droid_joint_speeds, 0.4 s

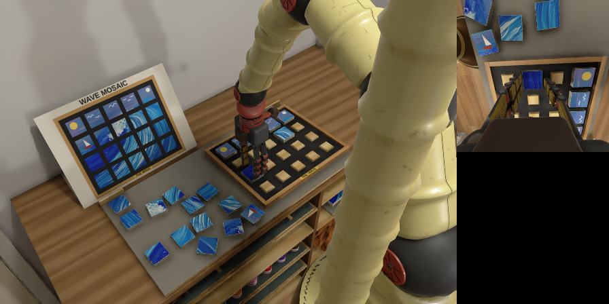R joints -4 29 35 87 -1 29 -104, 599 41 72, 0 -1 -100, 95 32 0, 53. Torso joints 263. Base. Camera -160 341 940, 68 -20 -70, -33 -94 -5

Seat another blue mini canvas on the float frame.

[-0.30, -0.05, -0.04, -0.01, -0.01, 0.09, 0.40, 0.56, 0.000, 0.000, 0.000, 0.000]
